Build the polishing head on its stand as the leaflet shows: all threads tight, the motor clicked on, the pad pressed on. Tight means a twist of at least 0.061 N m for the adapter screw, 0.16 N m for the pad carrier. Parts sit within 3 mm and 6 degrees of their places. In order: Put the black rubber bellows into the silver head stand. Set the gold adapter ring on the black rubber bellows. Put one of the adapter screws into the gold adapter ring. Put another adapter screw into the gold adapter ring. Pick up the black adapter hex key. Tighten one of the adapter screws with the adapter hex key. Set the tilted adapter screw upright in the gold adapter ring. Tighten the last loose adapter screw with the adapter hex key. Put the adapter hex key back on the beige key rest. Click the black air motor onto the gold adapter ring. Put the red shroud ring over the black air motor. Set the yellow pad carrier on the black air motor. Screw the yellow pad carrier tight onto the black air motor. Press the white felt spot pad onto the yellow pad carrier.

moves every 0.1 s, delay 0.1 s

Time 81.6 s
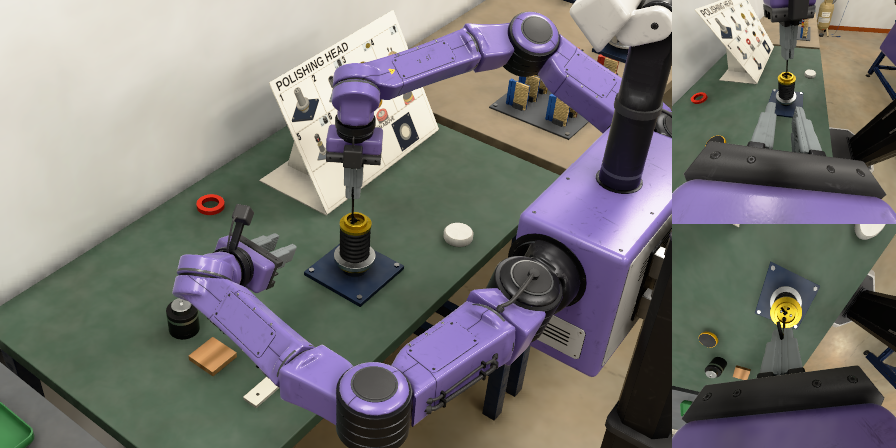C539 R512753584500600500598500479004e589695619 L483747540548538579581515443025e515724437

R500501500500564500500
R500501501500552500500
R500498500
R500496500500509500500
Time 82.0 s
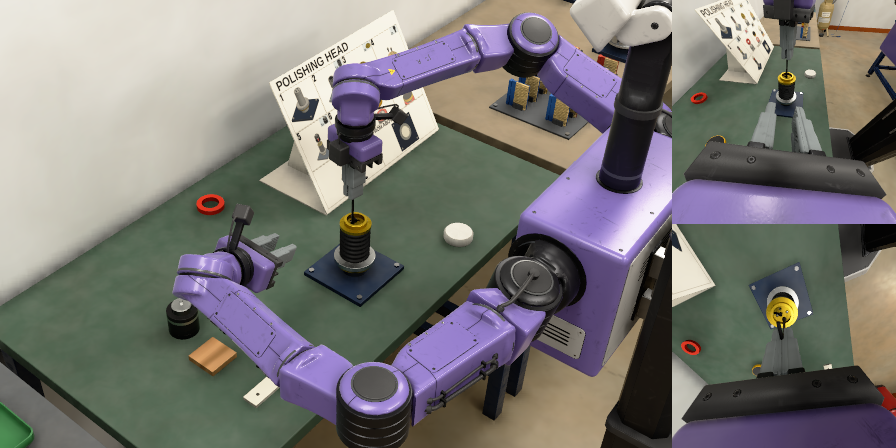C539 R512753584500600500559500420004e589696619 L483747540548538579581516443025e515724437

R500495500500486500500
R500495500500469500500
R501496500500451500500
R501498500500438500500
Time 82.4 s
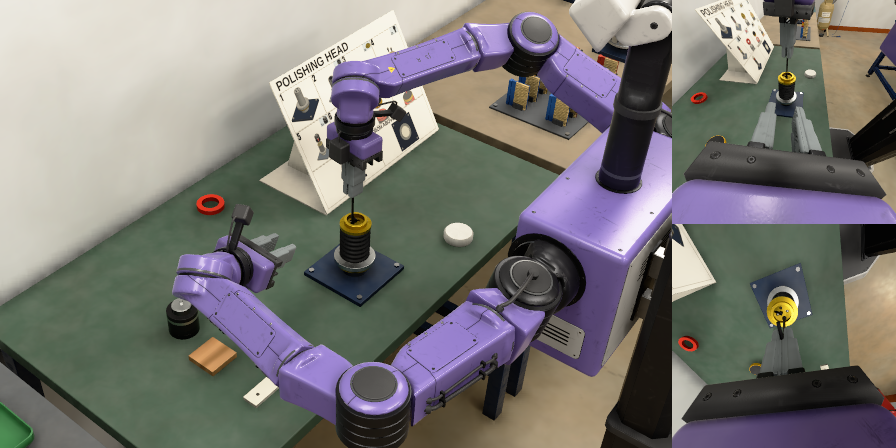C539 R512752584500600500577500436004e589695618 L483747540548538579581515443025e515724437

R500499500500430500500
R500498500500428500500
R500498500500427500500
R500497500500427500500
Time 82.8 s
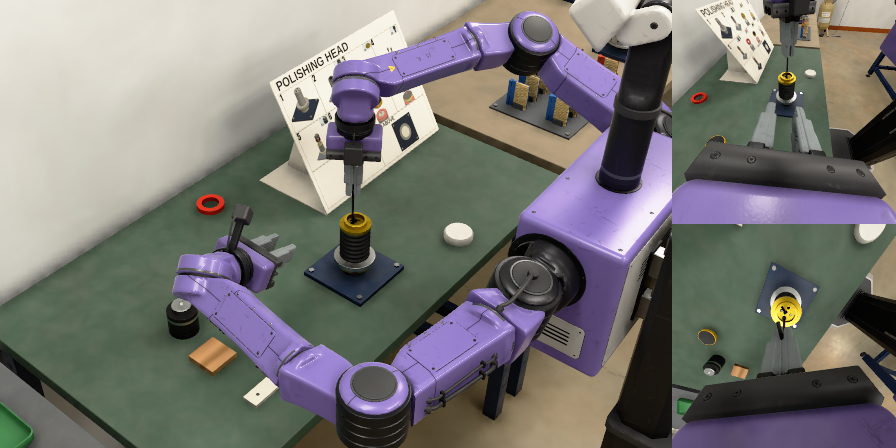C539 R512751584500600500599500514004e589695618 L482747540548538579581515443025e515724437

R500498500500427500500
R500498500500427500500
R501499500500427500500
R501500500500427500500
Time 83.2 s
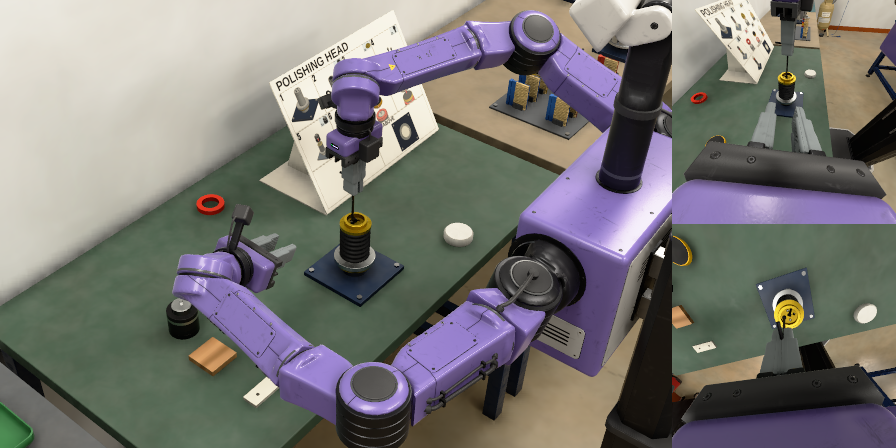C539 R512751584500600500563500578004e589694618 L482747540548538579581515443025e515724437

R501500500500427500500
R500500500500426500500
R500500500500426500500
R500500500500426500500
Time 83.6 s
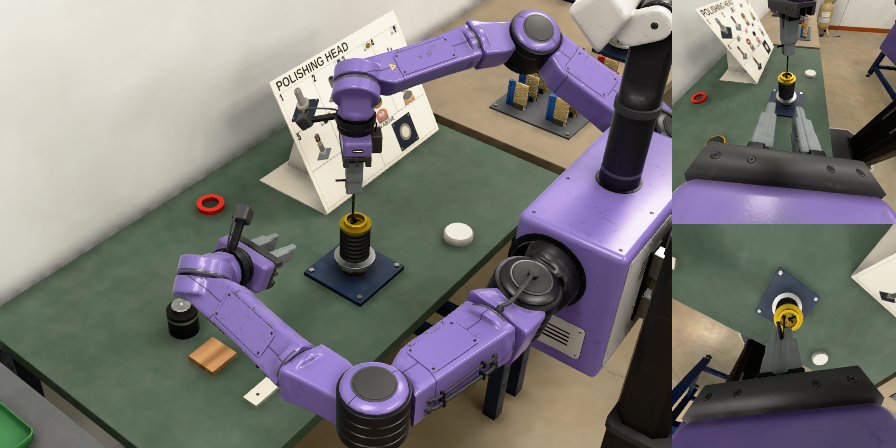C539 R512751584500600500471500596004e589694618 L482747540548538579581515443025e515724437

R500500501500427500500
R501500501500427499500
R501500501500427499500
R501500500500427499500
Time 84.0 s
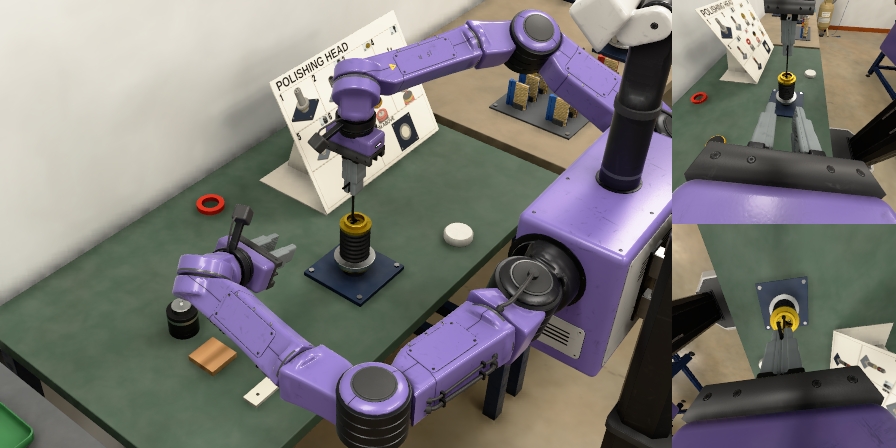C539 R512751584500600500409500540004e589694618 L482747540548538579581515443025e515724437

R500501500499427500500
R500501500499427500500
R500502500500426500500
R500501500500428500500
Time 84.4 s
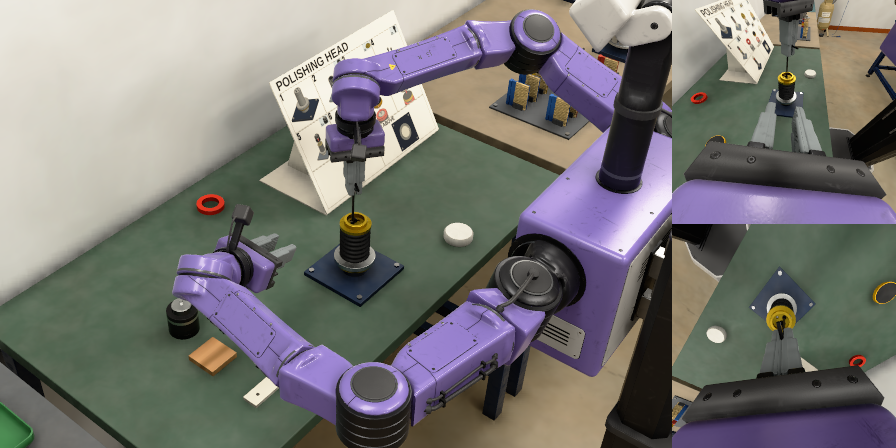C539 R512751584500600500406500467004e589694618 L482747540548538579581515443025e515724437

R500502500500436500500
R500502500500448500500
R500504500500467500500
R500505500
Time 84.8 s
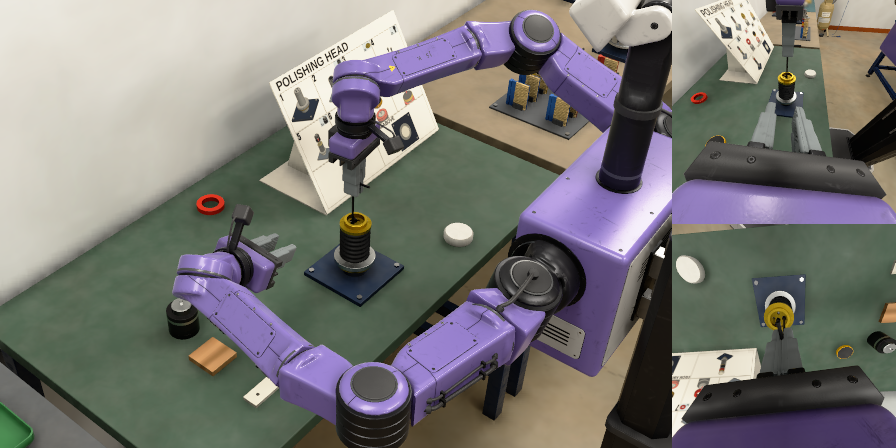C539 R512752584500600500454500411004e589694618 L482747540548538579581515443025e515724437

R500505500500495500500
hold
R500502500
hold
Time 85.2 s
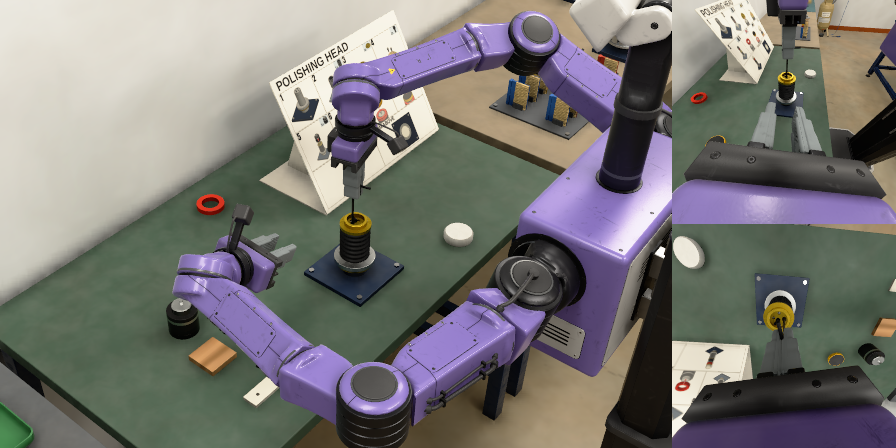C539 R512753584500600500459500409004e589695618 L483747540548538579581515443025e515724437

hold
R500501500500514500500
R500501500500530500500
R501501500500550500500
R501501500500563500500
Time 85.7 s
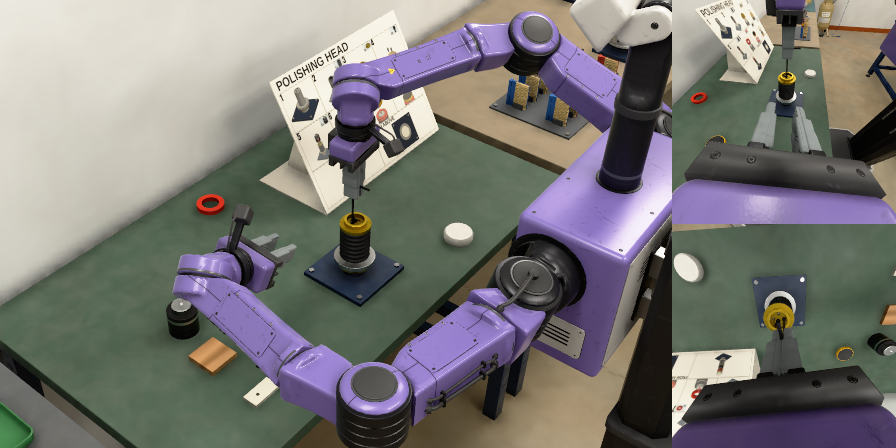C539 R512753584500600500442500419004e589695618 L483747540548538579581515443025e515724437

R501501500500571500500e501498500
R500501500500574500500
R500501500500574500500
R500501500500574500500
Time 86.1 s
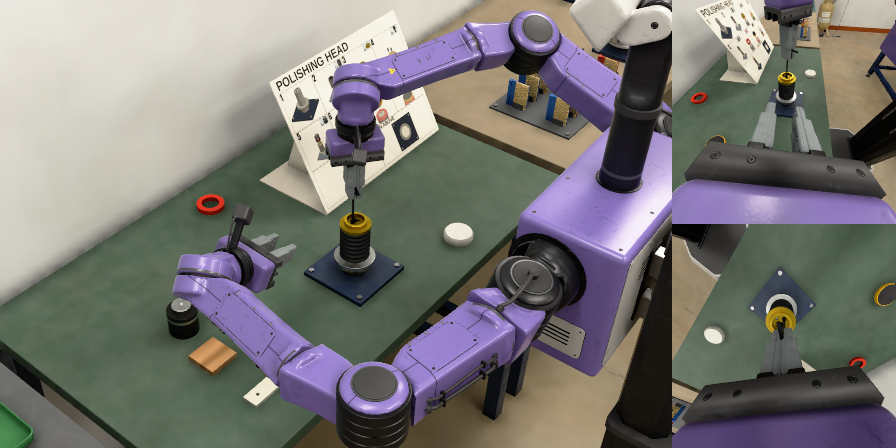C539 R512753584500600500401500487004e589694618 L483747540548538579581516443025e515724437

R500501500500574500500
R500501500500574500500
R500501500500574500500
R500501500500574500500
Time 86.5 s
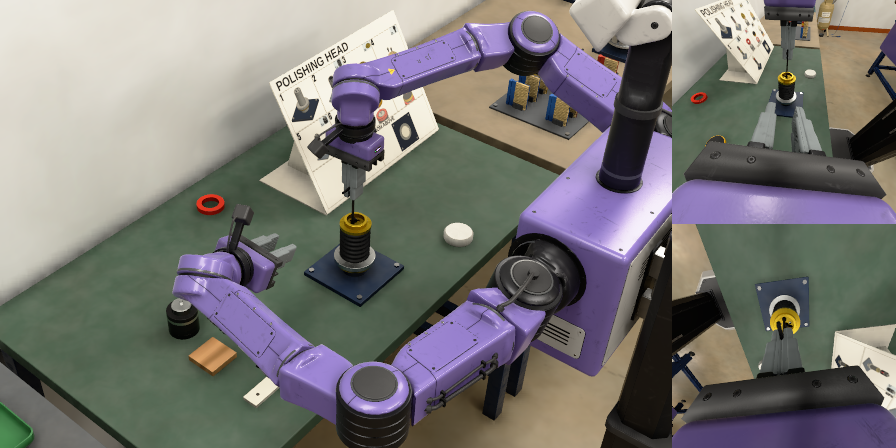C539 R512753584500600500434500575004e589695618 L483747540548538579581515443025e515724437

R500501500500574500500
R500501500500574500500
R500501500500574500500
R500501500500574500500
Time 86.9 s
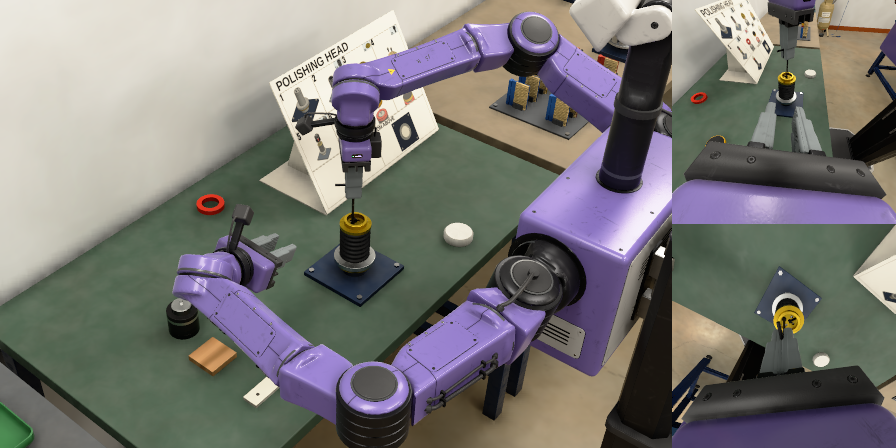C539 R512753584500600500504500600004e589695619 L483747540548538579581515443025e515724437

R500501500500574500500
R500501500500574500500
R500501501500574500500
R500501501500574500500e500499499
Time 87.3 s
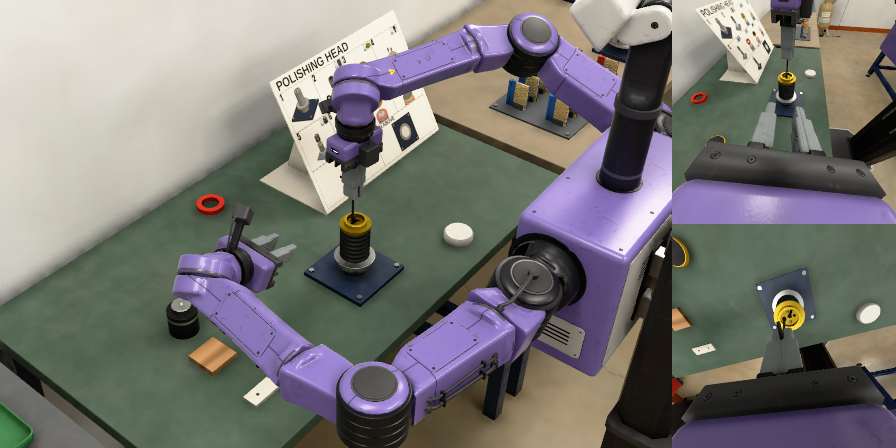C539 R512753584500600500585500553004e589696619 L483747540548538579581515443025e515724437

R500501501500574500500
R500501500500574500500
R500501500500575499500
R500501500500573499500
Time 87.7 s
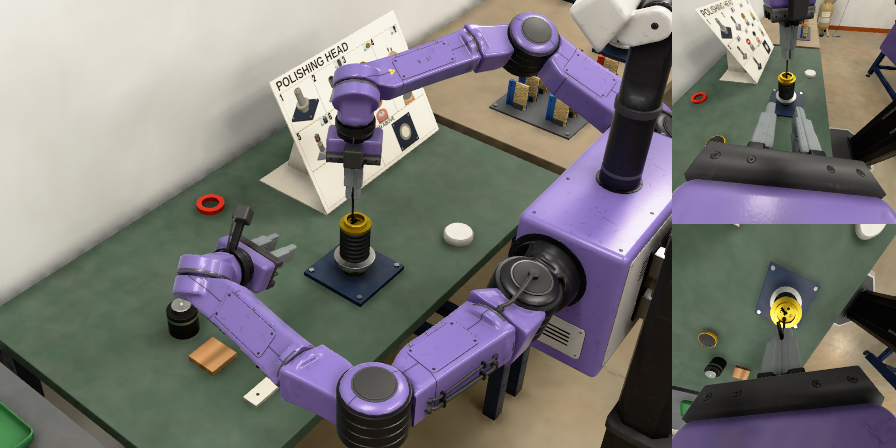C539 R512753584500600500598500479004e589696619 L483747540548538579581515443025e515724437

R500501500500565500500
R501501500500552500500
R501498500
R500496501500509500500
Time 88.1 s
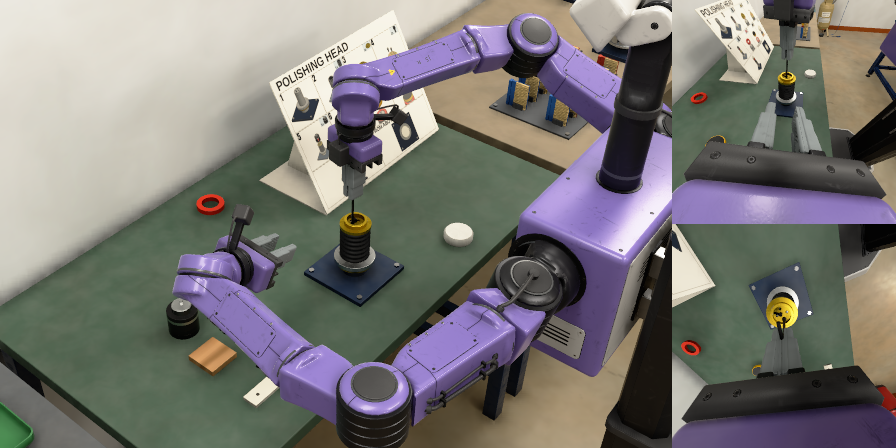C539 R512753584500600500557500418004e589696619 L483747540548538579581516443025e515724437

R500495500500486500500
R500495500500469500500
R501496500500451500500
R500498500500438500500
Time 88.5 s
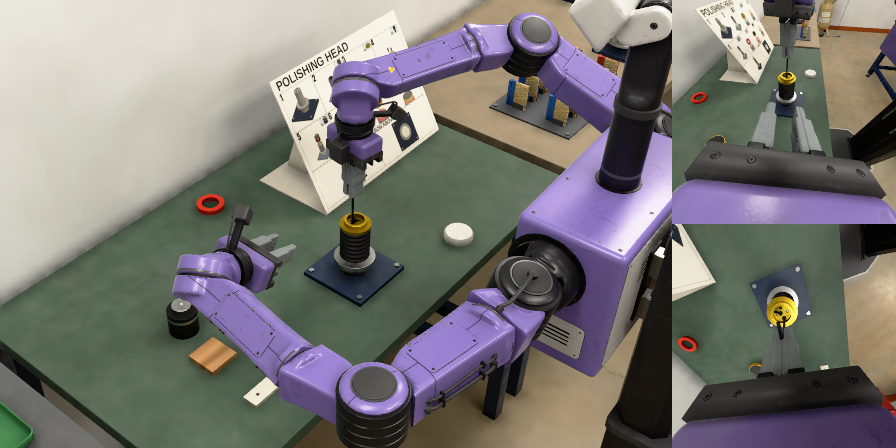C539 R512752584500600500577500436004e589695619 L483747540548538579581516443025e515724437

R500499500500430500500
R500499500500428500500
R500498500500427500500
R500497500500427500500
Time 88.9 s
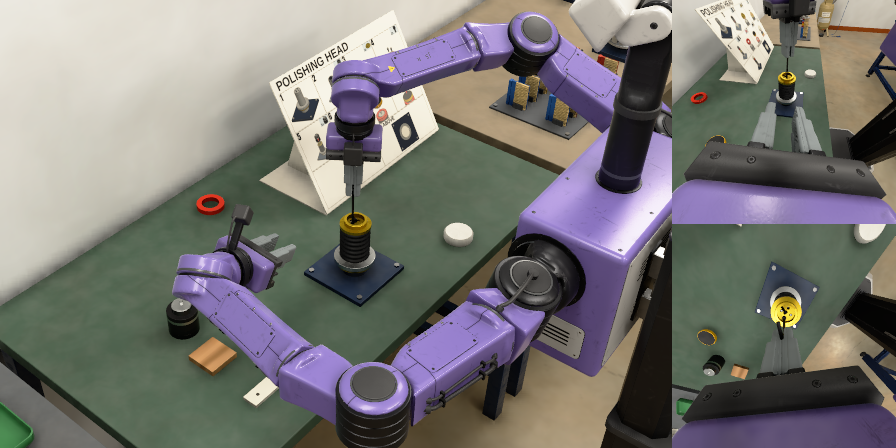C539 R512752584500600500599500514004e589695618 L482747540548538579581515443025e515724437

R500498500500427500500
R501498500500427500500
R501499500500427500500
R501499500500426500500
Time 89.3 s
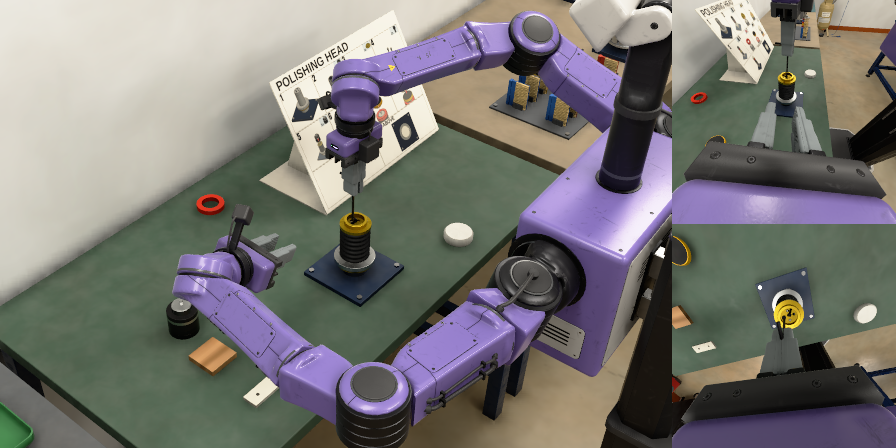C539 R512751584500600500554500584004e589694618 L482747540548538579581515443025e515724437

R500500500500426500500
R500500500500427500500
R500500500499427500500
R500500500499427500500
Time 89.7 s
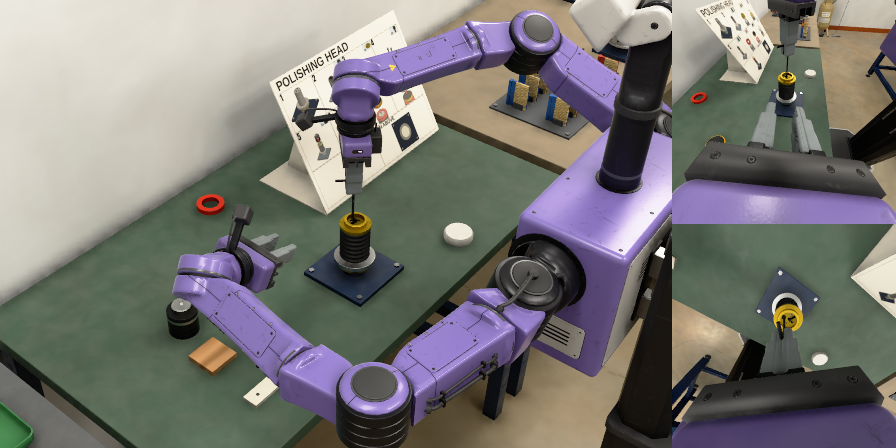C539 R512751584500600500471500596004e589694618 L482747540548538579581515443025e515724437

R501500500500427500500
R501500501500427500500
R501500501500426500500
R500500501500426499500
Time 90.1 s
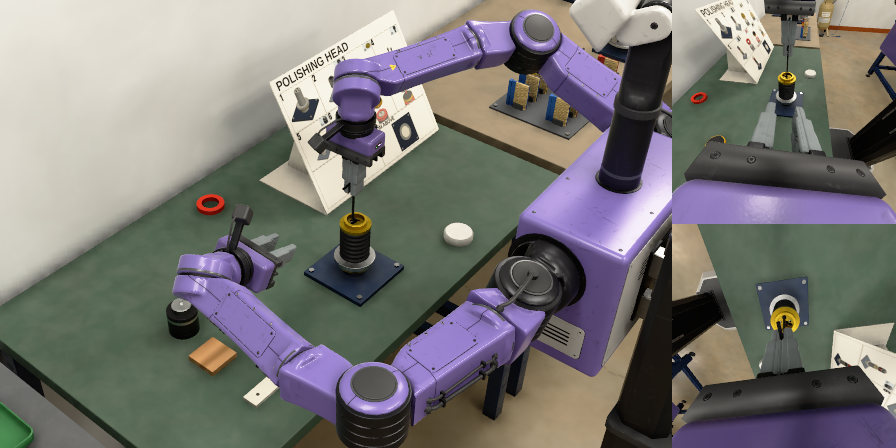C539 R512751584500600500414500550004e589694618 L482747540548538579581515443025e515724437

R500501500500427500500
R500501500500427500500
R500502500500427500500
R500501500500428500500
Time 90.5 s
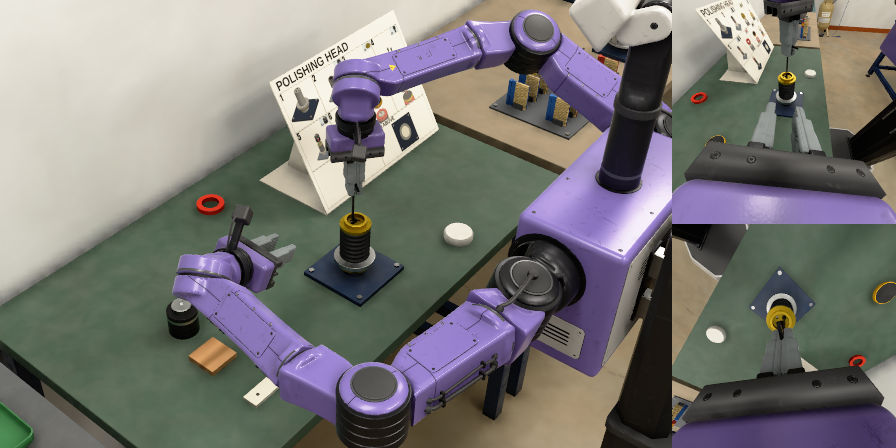C539 R512751584500600500406500467004e589694618 L482747540548538579581515443025e515724437

R500502500500436500500
R500502500500448500500
R500503500500467500500
R500505500
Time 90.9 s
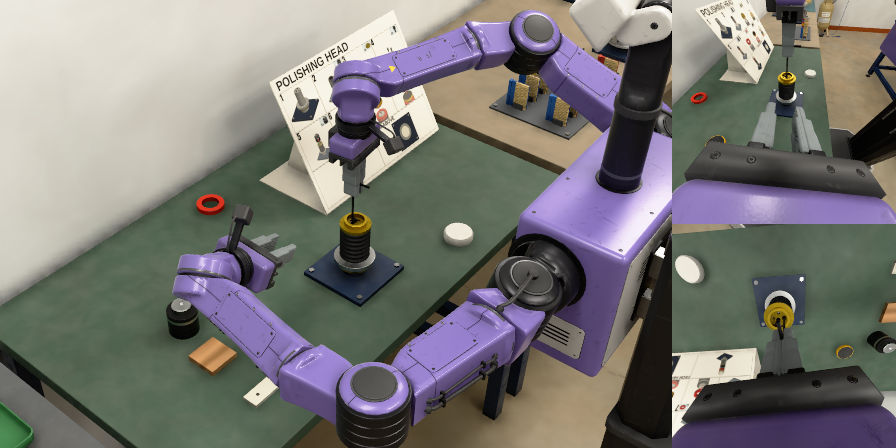C539 R512752584500600500451500413004e589694618 L482747540548538579581515443025e515724437

R501505500500494500500
R501504500
hold
hold
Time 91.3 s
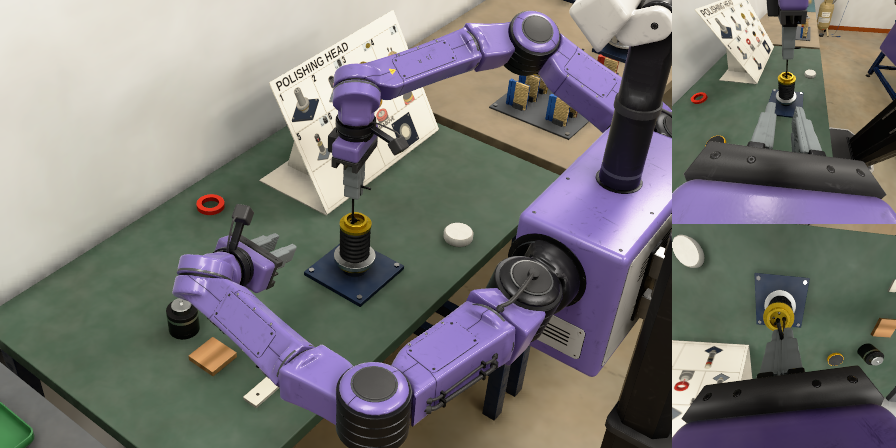C539 R512754584500600500459500409004e589695619 L482747540548538579581515443025e515724437

R500501500500515499500
R500501500500531499500
R500501500500550500500
R501501500500563500500
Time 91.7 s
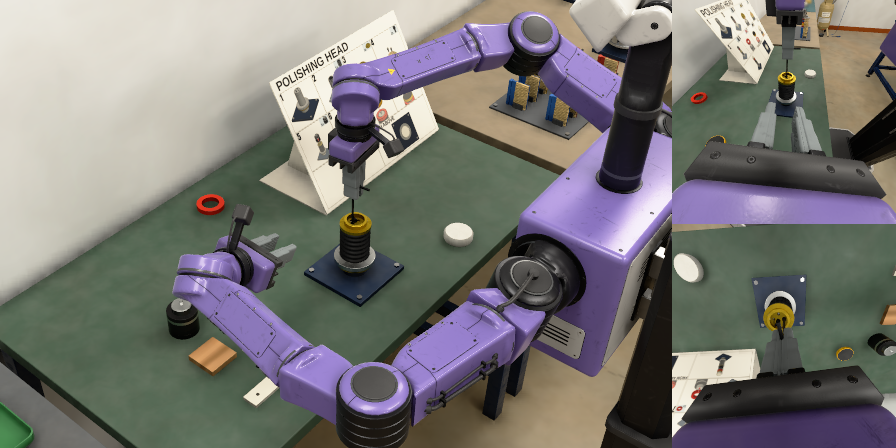C539 R512754584500600500435500424004e589695618 L482747540548538579581515443025e515724437

R501501500500571500500
R500501500500574500500e500498499
R500501500500574500500
R500501500500574500500
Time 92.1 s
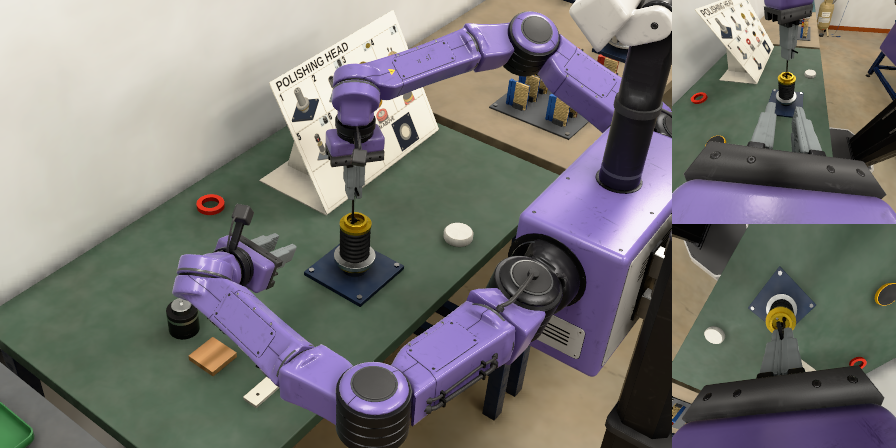C539 R512754584500600500401500487004e589695619 L482747540548538579581515443025e515724437

R500501500500574500500
R500501500500574500500
R500501500500574500500
R500501500500574500500
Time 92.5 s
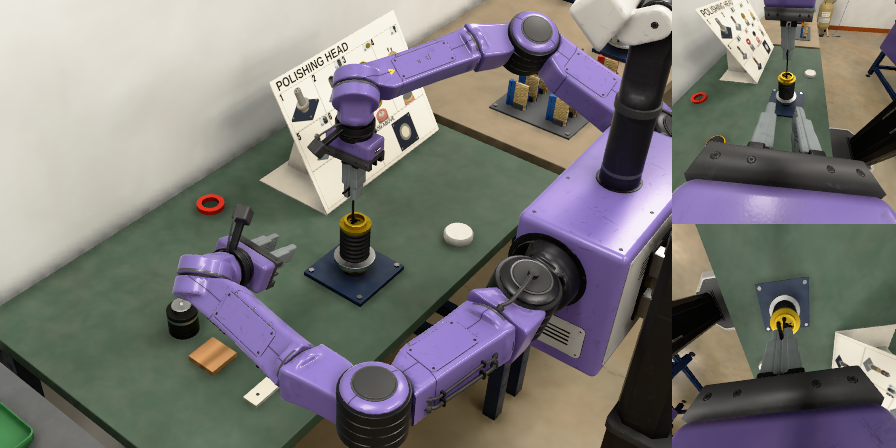C539 R512754584500600500426500568004e589695619 L482747540548538579581515443025e515724437

R500501500500574500500
R500501500500574500500
R500501500500574500500
R500501500500574500500
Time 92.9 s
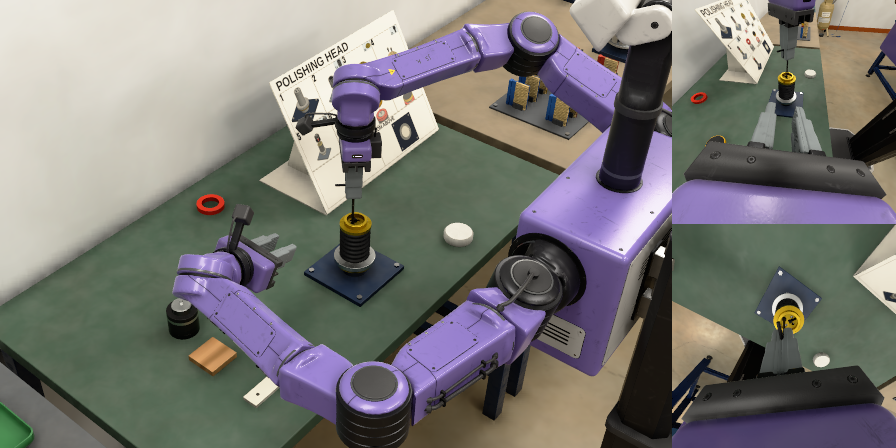C539 R512754584500600500504500600004e589695619 L483747540548538579581515443025e515724437

R500501500500574500500
R500501500500574500500
R500501500500574500500
R500501501500574500500
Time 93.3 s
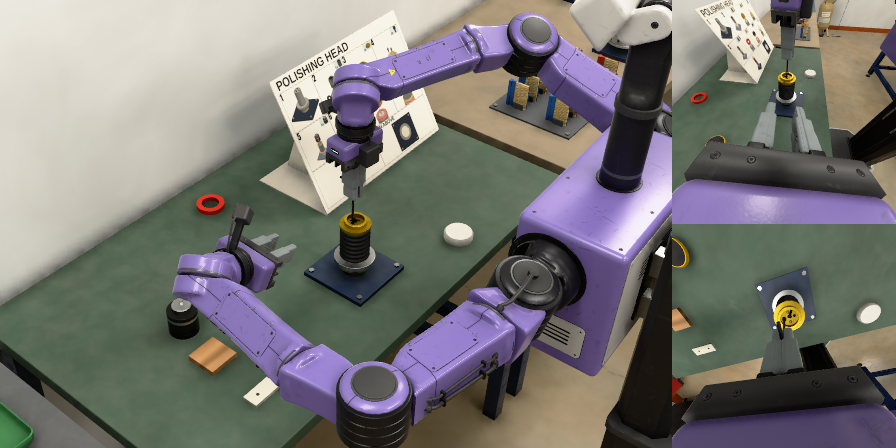C539 R512754584500600500579500561004e589696619 L483747540548538579581515443025e515724437

R500501501500574500500
R500501501500574500500e500500499
R500501501500574500500
R500501501500573500500
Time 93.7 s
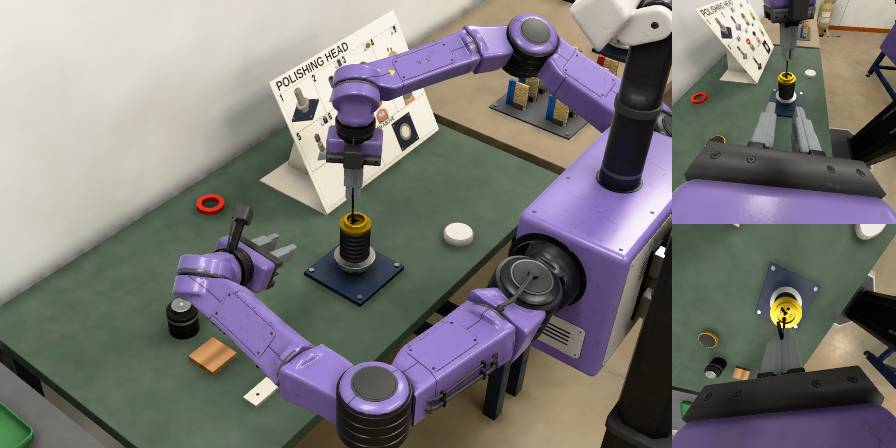C539 R512754584500600500598500479004e588696619 L483747540548538579581515443025e515724437

R500501500500565500500
R500501500500553500500
R500498500
R500496500500509500500
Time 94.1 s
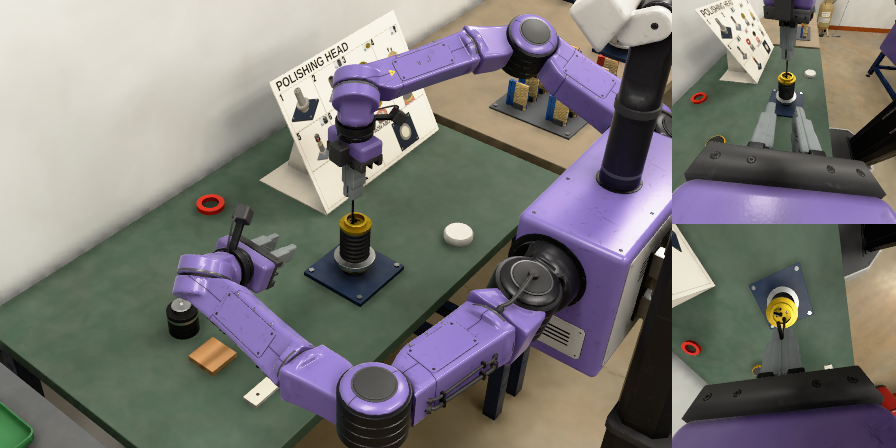C539 R512754584500600501556500417004e588697619 L483747540548538579581515443025e515724437

R500495500500486500500
R500495500500468500500
R500497500500451500500
R500498500500438500500
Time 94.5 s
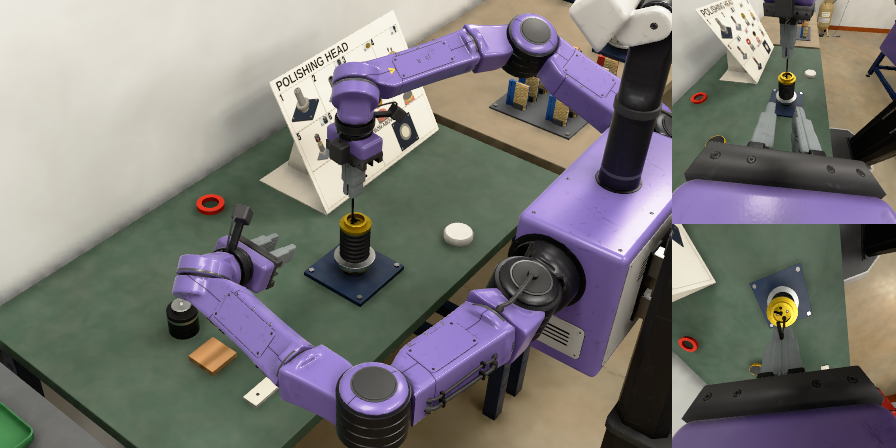C539 R512752584500600500577500436004e589696619 L483747540548538579581516443025e515724437

R500498500500430500500
R500498500500427500500
R501498500500427500500
R501498500500427500500
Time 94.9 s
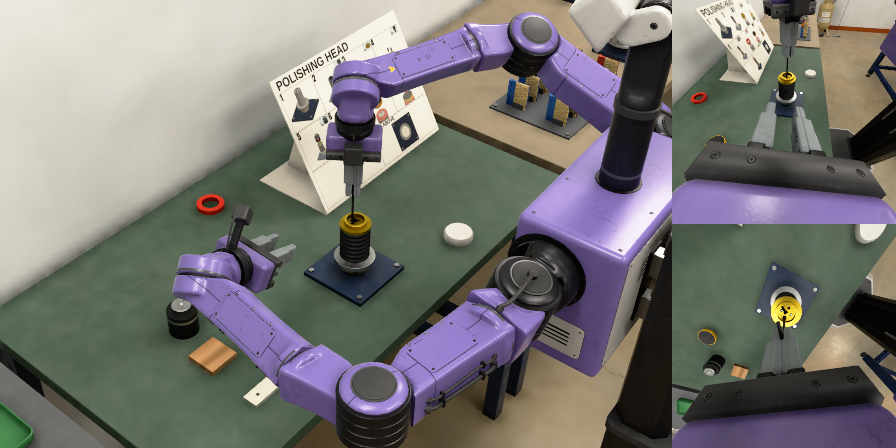C539 R512752584500600500599500514004e589695619 L482747540548538579581515443025e515724437

R500498500500427500500
R500498500500427500500
R500499500500427500500
R501499500500427500500
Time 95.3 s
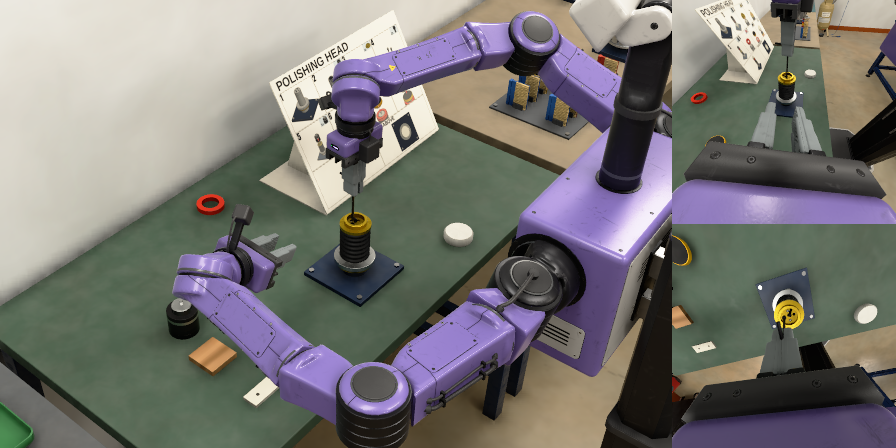C539 R512751584500600500563500578004e589695618 L482747540548538579581515443025e515724437

R501500500500427500500
R501500500500427500500
R500500500500426500500
R500500500500426500500
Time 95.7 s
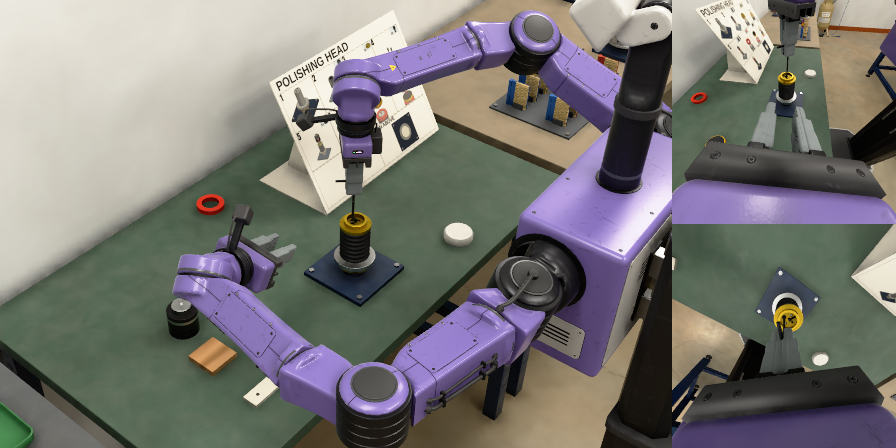C539 R512751584500600500482500598004e589694618 L482747540548538579581515443025e515724437

R500500500500426499500
R501500501500427499500
R501500501500427500500
R500500501500427500500
